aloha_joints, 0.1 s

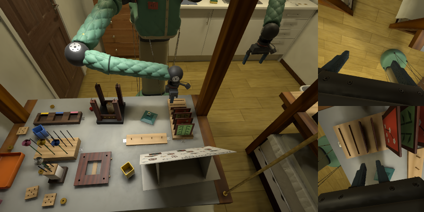R joints 75 27 -98 110 -108 81 -2, 640 30 148, 0 -1 -100, 100 -6 0, 26. L joints 17 108 -39 126 91 -63 28, 479 599 283, 0 0 -100, 0 -100 0, 110. Torso joints 830. Base. Camera 1317 -161 937, -62 10 -78, 12 99 3
[0.288, 1.880, -0.680, 2.202, 1.594, -1.092, 0.480, 1.00, 1.314, 0.478, -1.705, 1.915, -1.883, 1.417, -0.031, 0.24, 0.830, 0.000, 0.000, 0.000]

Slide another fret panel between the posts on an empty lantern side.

[0.290, 1.882, -0.679, 2.203, 1.597, -1.093, 0.480, 1.00, 1.290, 0.389, -1.722, 1.851, -1.908, 1.400, 0.002, 0.24, 0.829, 0.000, 0.000, 0.000]
